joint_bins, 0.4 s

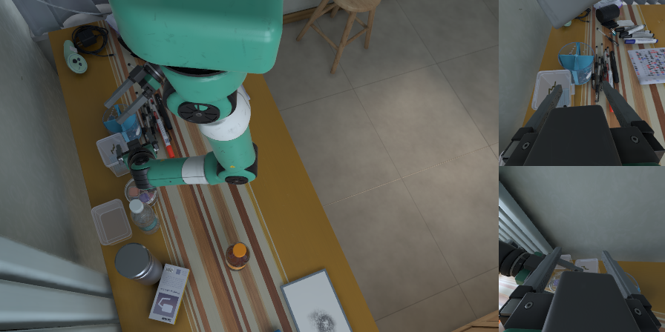R joints -21 -25 97 85 -24 -68, 267 11 241, 65 69 -31, 57 -72 -40, 80. L joints 1 -19 90 -130 57 97, 231 50 135, 35 -63 -69, -86 -51 3, 80. Torso joints 464. Base. Camera -45 511 1179, -6 -37 -93, -100 -5 8

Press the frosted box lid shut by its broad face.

128 129 128 128 128 128 255 134 118 157 120 145 139 255 128 128 128 128
